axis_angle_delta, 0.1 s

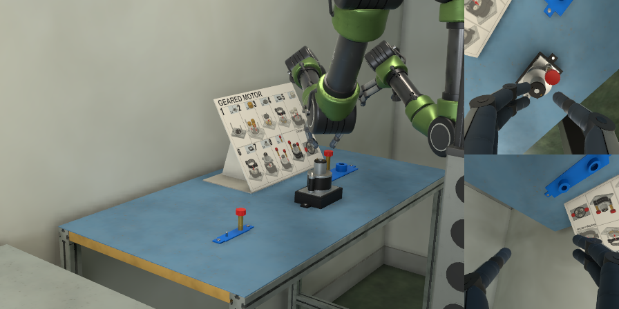R 411 -500 262, 56 -47 -68, 60 80 -7, 89, tips 0 -54 145, 12 53 147, -12 53 147. L 426 -217 169, 0 0 -100, -81 -59 0, 32, tips 0 25 145, 12 -24 146, -12 -24 146. Base. Camera -541 1368 646, 61 -74 -27, -77 -64 1

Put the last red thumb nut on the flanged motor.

right position: 0.0 0.1 0.1; rotation: -0.98 0.03 -0.20 0.1; gripper: 9.0; thumb: 0.0 0.0 0.0; index: 0.0 0.0 0.0; middle: 0.0 0.0 0.0
left position: 0.3 6.3 -0.9; rotation: 0.01 0.01 1.00 9.0; gripper: 3.3; thumb: 0.0 0.1 0.1; index: 0.0 0.0 0.1; middle: 0.0 -0.1 0.1
base: 0.0 0.0 0.0
